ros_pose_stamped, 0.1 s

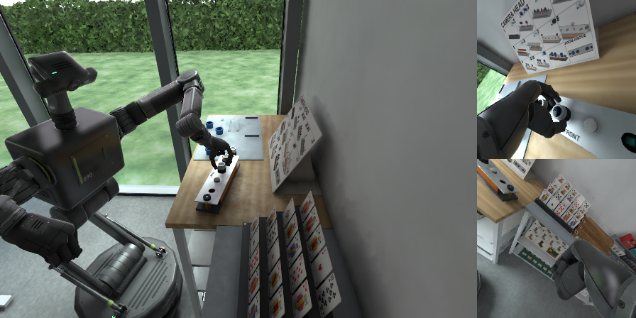R 344 -308 166, 0 0 -100, 94 33 0, 0, tips 21 44 80, 17 48 125, 6 43 74, -10 40 66, -22 39 59. L 487 241 88, 1 -1 -100, -63 -77 0, 38, tips 15 -20 124, 24 -73 125, 6 -73 125, -10 -40 66, -21 -39 60. Base. Camera 837 -506 654, -29 78 -55, 94 33 -3
right_pose: {position: {x: 0.3437, y: -0.3078, z: 0.1662}, orientation: {x: -0.580, y: -0.815, z: 0.000, w: 0.003}}
right_gripper: {position: 0.0000}
right_thumb: {thumb_x: 0.0212, thumb_y: 0.0440, thumb_z: 0.0803}
right_index: {index_x: 0.0172, index_y: 0.0479, index_z: 0.1245}
right_middle: {middle_x: 0.0061, middle_y: 0.0432, middle_z: 0.0743}
right_ring: {ring_x: -0.0101, ring_y: 0.0400, ring_z: 0.0659}
right_little: {little_x: -0.0221, little_y: 0.0390, little_z: 0.0594}
left_pose: {position: {x: 0.4875, y: 0.2415, z: 0.0885}, orientation: {x: 0.942, y: -0.336, z: 0.005, w: 0.002}}
left_gripper: {position: 0.0381}
left_thumb: {thumb_x: 0.0150, thumb_y: -0.0202, thumb_z: 0.1242}
left_index: {index_x: 0.0240, index_y: -0.0732, index_z: 0.1253}
left_middle: {middle_x: 0.0060, middle_y: -0.0734, middle_z: 0.1252}
left_ring: {ring_x: -0.0098, ring_y: -0.0401, ring_z: 0.0660}
left_little: {little_x: -0.0209, little_y: -0.0388, little_z: 0.0599}
base: {forward: 0.0000, left: 0.0000, turn_left: 0.000}

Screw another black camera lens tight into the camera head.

right_pose: {position: {x: 0.3440, y: -0.3076, z: 0.1663}, orientation: {x: -0.580, y: -0.815, z: 0.000, w: 0.003}}
right_thumb: {thumb_x: 0.0210, thumb_y: 0.0443, thumb_z: 0.0802}
right_index: {index_x: 0.0170, index_y: 0.0479, index_z: 0.1249}
right_middle: {middle_x: 0.0060, middle_y: 0.0430, middle_z: 0.0745}
right_ring: {ring_x: -0.0100, ring_y: 0.0399, ring_z: 0.0663}
right_little: {little_x: -0.0222, little_y: 0.0386, little_z: 0.0594}
left_pose: {position: {x: 0.4872, y: 0.2409, z: 0.0876}, orientation: {x: 0.996, y: -0.085, z: 0.001, w: 0.002}}
left_thumb: {thumb_x: 0.0151, thumb_y: -0.0204, thumb_z: 0.1242}
left_middle: {middle_x: 0.0060, middle_y: -0.0738, middle_z: 0.1251}
left_little: {little_x: -0.0207, little_y: -0.0387, little_z: 0.0599}
base: {forward: 0.0000, left: -0.0001, turn_left: 0.000}
